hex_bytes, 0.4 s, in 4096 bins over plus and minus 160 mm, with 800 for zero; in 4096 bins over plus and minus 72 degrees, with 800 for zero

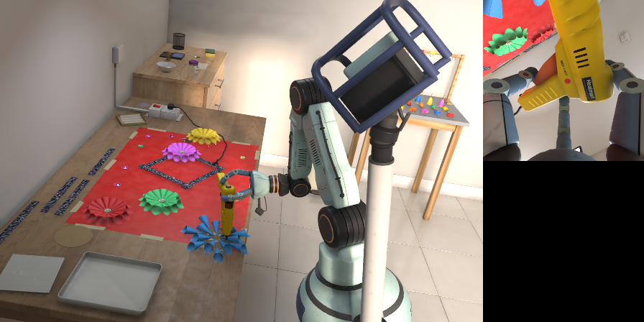R 43 797 1368, -99 12 -9, -6 -86 -50, 75, tips 0 -52 146, 61 33 147, -12 8 145. Base. Camera 1722, 6 45 89, 99 -13 0

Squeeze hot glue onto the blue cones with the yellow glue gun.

7C77FA7E98017EC7E4D7780D94079665870D7D890874871E800800800
